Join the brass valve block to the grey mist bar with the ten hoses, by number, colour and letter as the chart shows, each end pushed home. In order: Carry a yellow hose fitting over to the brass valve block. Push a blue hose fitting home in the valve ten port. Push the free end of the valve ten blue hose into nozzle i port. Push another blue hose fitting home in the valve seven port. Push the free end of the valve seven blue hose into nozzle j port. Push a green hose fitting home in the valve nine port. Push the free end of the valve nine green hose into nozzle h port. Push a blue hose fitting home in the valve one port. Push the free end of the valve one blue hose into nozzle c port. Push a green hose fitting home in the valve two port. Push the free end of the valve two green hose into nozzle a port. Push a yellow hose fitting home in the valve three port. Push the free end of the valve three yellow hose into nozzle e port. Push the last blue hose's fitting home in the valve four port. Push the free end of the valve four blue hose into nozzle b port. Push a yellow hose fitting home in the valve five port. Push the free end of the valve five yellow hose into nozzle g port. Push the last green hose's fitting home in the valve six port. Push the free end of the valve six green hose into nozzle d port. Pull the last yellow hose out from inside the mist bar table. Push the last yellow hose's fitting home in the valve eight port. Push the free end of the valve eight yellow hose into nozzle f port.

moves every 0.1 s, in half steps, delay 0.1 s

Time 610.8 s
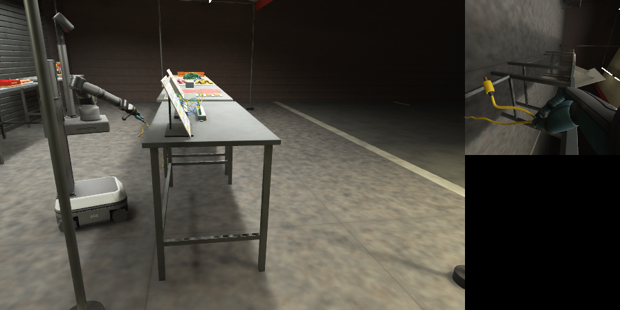C518 R335620798569571515479500598000t513534605i514545606m505538552e259547720

hold
hold
hold
hold
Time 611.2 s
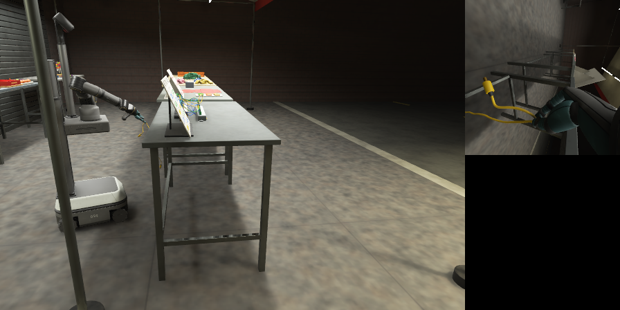C518 R335620798569571515479500598000t513534605i514545606m505538552e259547720

hold
hold
hold
hold
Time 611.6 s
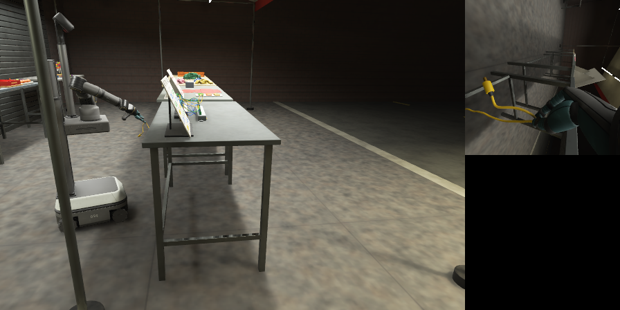C518 R335620798569571515479500598000t513534605i514545606m505538552e259547720

hold
hold
hold
hold
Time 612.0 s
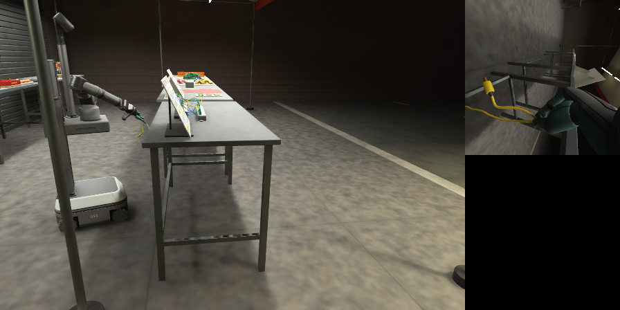C518 R335620798569571515479500598000t513534605i514545606m505538552e259547720

hold
hold
hold
hold
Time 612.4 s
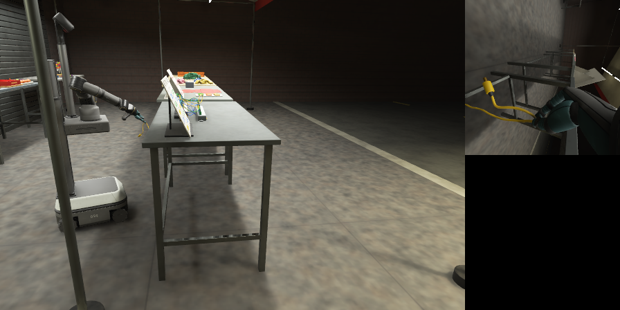C518 R335620798569571515479500598000t513534605i514545606m505538552e259547720

hold
hold
hold
hold
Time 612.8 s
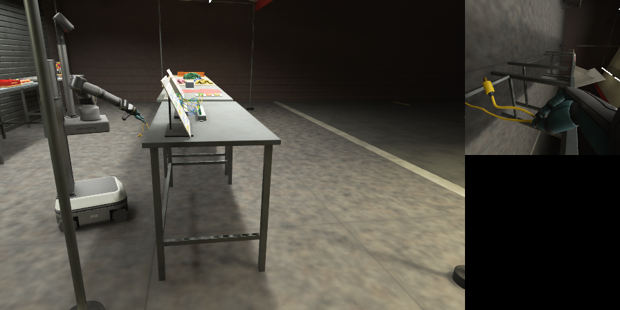C518 R335620798569571515479500598000t513534605i514545606m505538552e259547720

hold
hold
hold
hold
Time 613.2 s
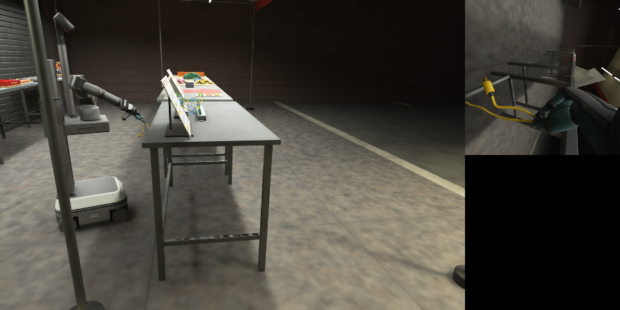C518 R335620798569571515479500598000t513534605i514545606m505538552e259547720

hold
hold
hold
hold
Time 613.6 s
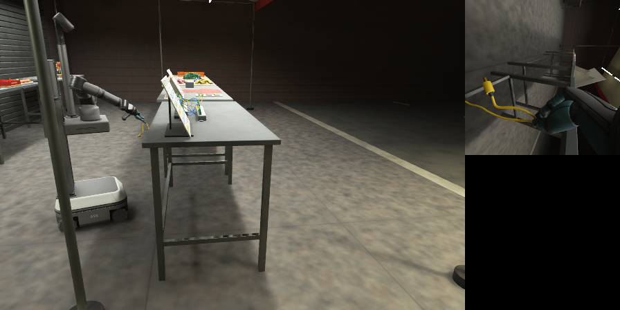C518 R335620798569571515479500598000t513534605i514545606m505538552e259547720

hold
hold
hold
hold
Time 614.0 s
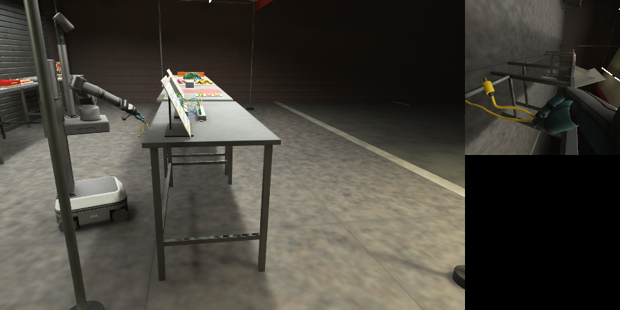C518 R335620798569571515479500598000t513534605i514545606m505538552e259547720

hold
hold
hold
hold
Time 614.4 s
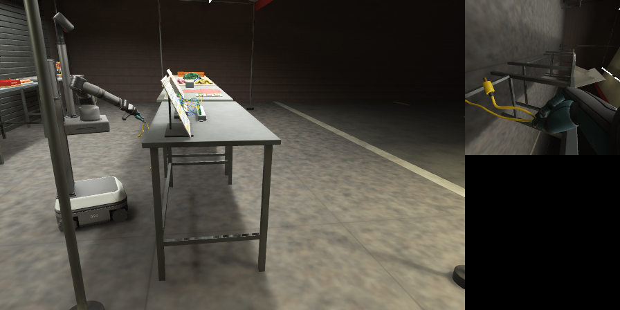C518 R335620798569571515479500598000t513534605i514545606m505538552e259547720

hold
hold
hold
hold
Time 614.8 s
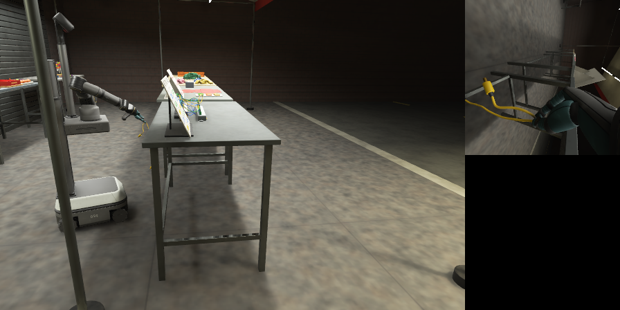C518 R335620798569571515479500598000t513534605i514545606m505538552e259547720

hold
hold
hold
hold
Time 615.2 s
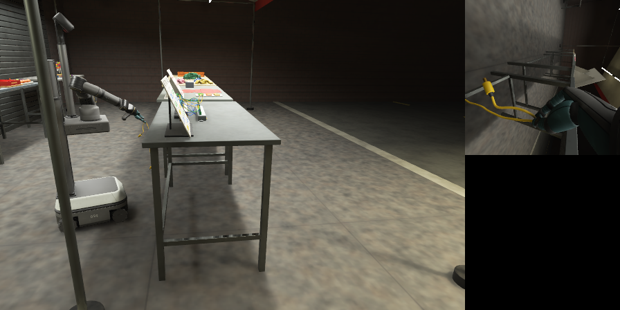C518 R335620798569571515479500598000t513534605i514545606m505538552e259547720

hold
hold
hold
hold
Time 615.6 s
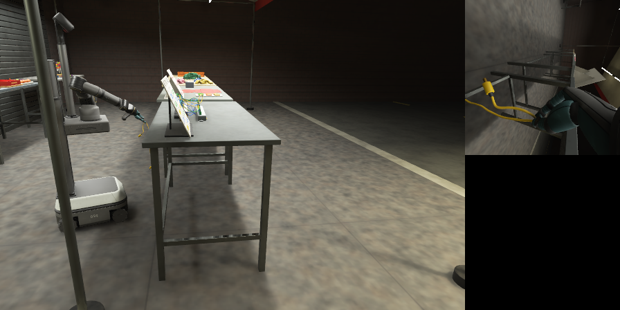C518 R335620798569571515479500598000t513534605i514545606m505538552e259547720

hold
R502498501
R502490501e500490500
R502478501e500478500
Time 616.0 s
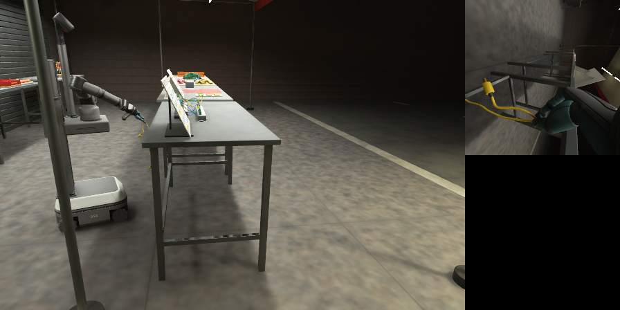C518 R335620798569571515479500598000t513534605i514545606m505538552e259547720

R500464500e500462500
R500450500e500450500
R500436500e497438501
R502430501e496434502
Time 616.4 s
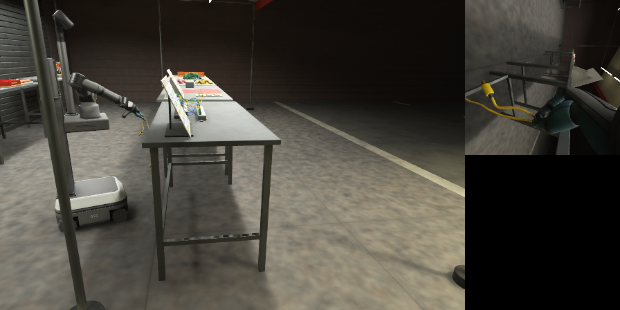C518 R335614798569571515479500598000t513534605i514545606m505538552e259542720

R502432501e496436502
R502440501e497442501
R500446500e498446499
R500444500e500446500
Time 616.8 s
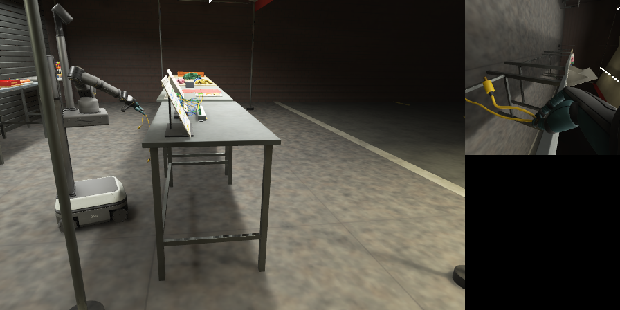C518 R335605798569571515479500598000t513534605i514545606m505538552e259533720

R500442500e500444500
R502440501e500442500
R502444501e500444500
R502448501e500446500
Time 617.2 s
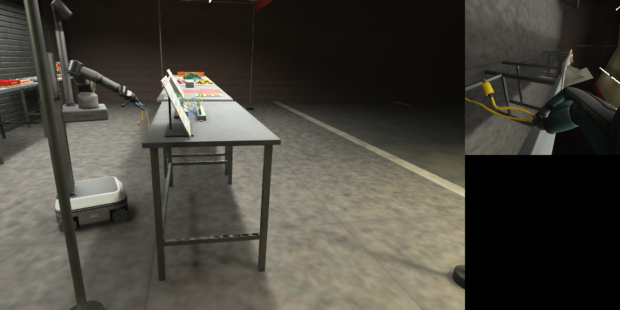C518 R335595798569571515479500598000t513534605i514545606m505538552e259524720

R500448500e500448500
R500448500e501446498
R500440500e500442500
R502440501e500440500
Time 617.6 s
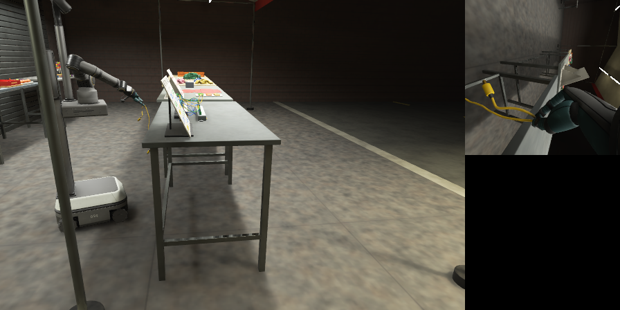C518 R335588798569571515479500598000t513534605i514545606m505538552e259516720

R503442499e500442500
R503450499e503446499
R502460501e507454497
R502474501e507468497
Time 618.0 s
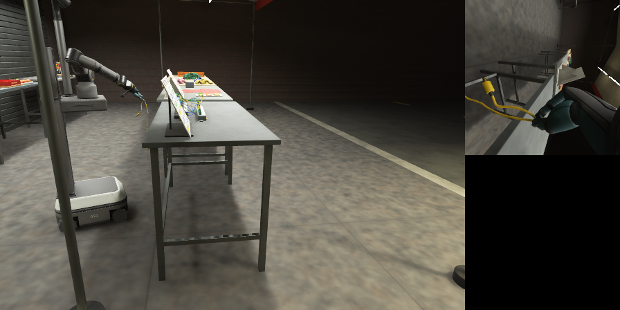C518 R335579797569571515479500598000t513534605i514545606m505538552e259507720

Re504484498
hold
hold
R500498500
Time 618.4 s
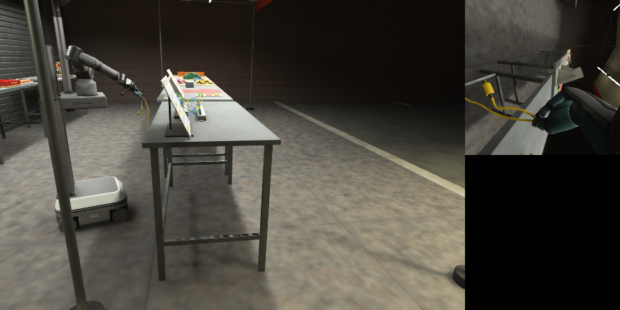C518 R335577798569571515479500598000t513534605i514545606m505538552e260503720

hold
hold
E497501
E483508
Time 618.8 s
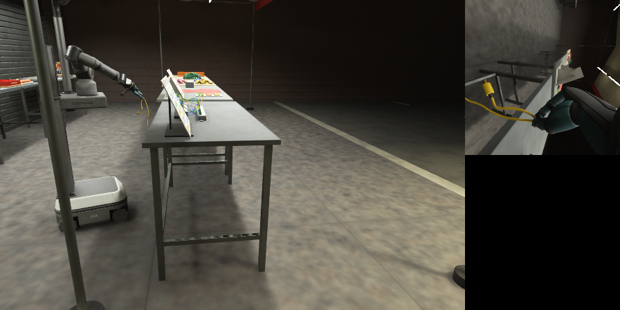C518 R335577797569571515479500598000t513534605i514545606m505538552e259503720

E468515
E461518
hold
hold
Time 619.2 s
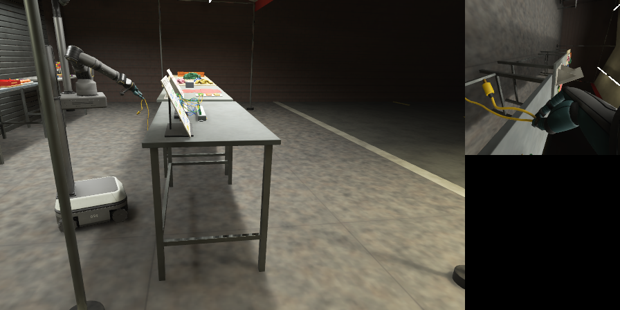C518 R335577797569571515479500598000t513534605i514545606m505538552e259503720

hold
hold
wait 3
B500500499
B499498495
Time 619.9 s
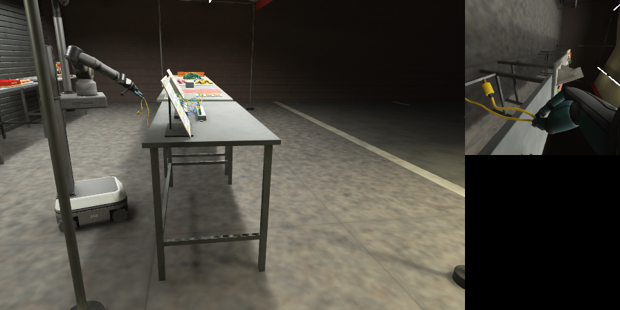C518 R335577797569571515479500598000t513534605i514545606m505538552e259503720

B498494488
B496490480
B495486472
B493482464
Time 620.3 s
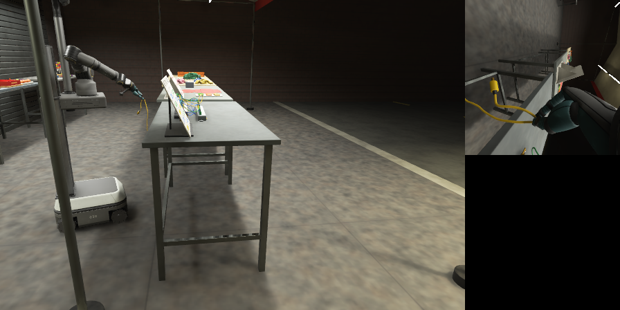C518 R336576794570571513481500598000t514535604i515544606m505538552e258503717

B492478456
B490475449
B488472443
B487469437
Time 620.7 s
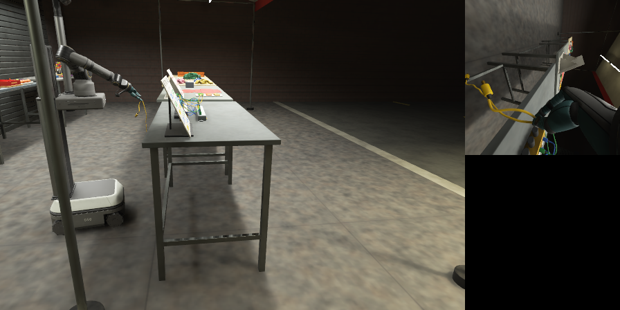C518 R339577771571571504494500600000t513535604i515544606m505538552e252503705

B486467431
B484464426
B483462421
B482460417
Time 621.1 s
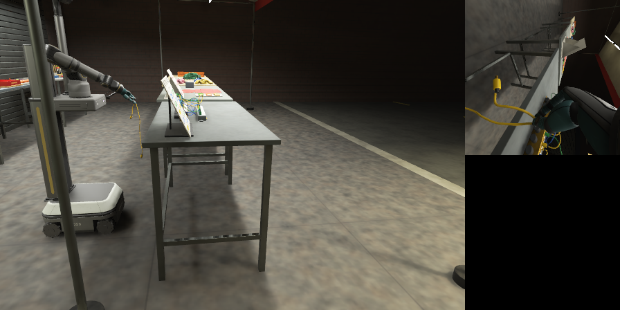C518 R337577736570571491513500599000t513535604i515544606m505538552e240503688

B482459414
B481458413
B481457411
B480456410
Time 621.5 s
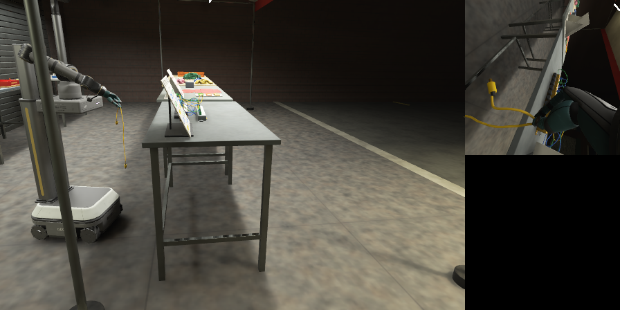C518 R326577694566571475536500593000t513535604i515544606m505538552e220503670

B480456409
Rt501517493 B480457410
B481458412
B482459414
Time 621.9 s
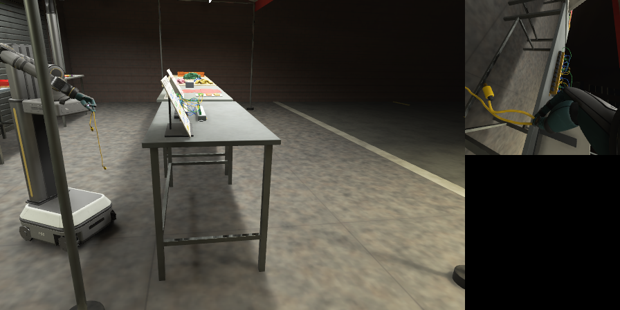C518 R307577657559571461556500583000t513535604i515544606m505538552e195503657

B482460416
B483461420
B484463424
B485465429
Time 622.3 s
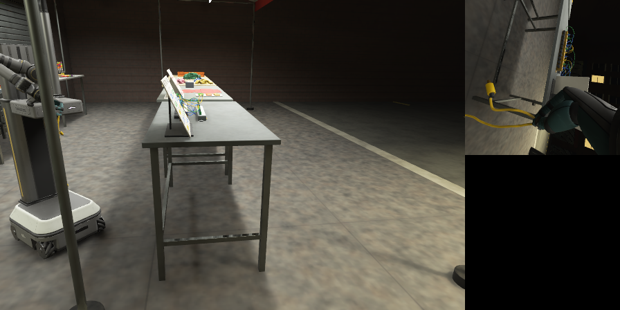C518 R278577624548571448574500568000t513535604i515544606m505538552e169503650

B486468435
B488471441
B489475447
B491478454
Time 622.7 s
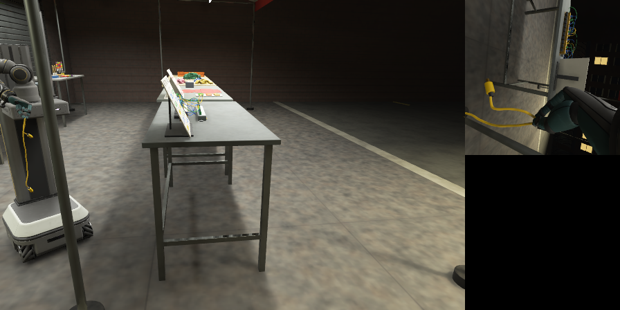C518 R249576603537571440585500552000t513535604i515544606m505538552e148503649

B492481462
B494485469
B496489477
B498493485
